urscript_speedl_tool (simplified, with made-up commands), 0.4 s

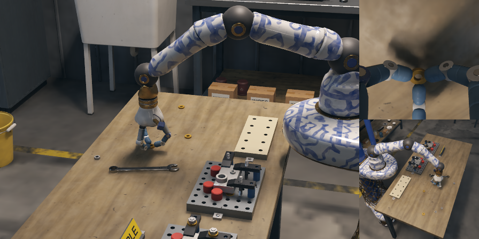R -116 929 1706, 1 100 1, -100 1 6, 18, tips 0 -18 132, 15 8 132, -14 8 132. Base. Camera 944, -1 44 90, 100 2 0

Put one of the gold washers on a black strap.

speedl(in_tool([0.054, -0.081, -0.191, 0.01, 0.00, -0.27]), a=5)
rq_move(249)
set_thumb([0.000, 0.000, 0.000])
set_index([0.000, 0.000, 0.000])
set_middle([0.000, 0.000, 0.000])
set_base([0.000, 0.000, 0.000])
